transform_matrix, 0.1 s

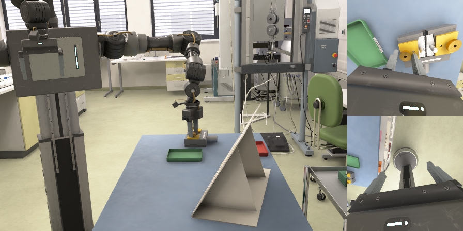R 379 -80 413, 0 0 -100, 0 -100 0, 110. L 276 548 67, 0 0 -100, -50 87 0, 36. Base. Camera 1673 -184 562, -88 40 -25, 42 90 -4
right matrix: 1.000 0.000 0.000 0.379 0.000 -1.000 0.000 -0.080 0.000 0.000 -1.000 0.413; gripper: 0.110
left matrix: -0.866 -0.499 -0.003 0.276 -0.499 0.866 0.000 0.548 0.003 0.001 -1.000 0.067; gripper: 0.036
base: 0.000 0.000 0.000

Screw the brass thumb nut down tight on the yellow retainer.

left matrix: -0.866 -0.499 -0.003 0.275 -0.499 0.866 -0.001 0.548 0.003 0.001 -1.000 0.067; gripper: 0.000
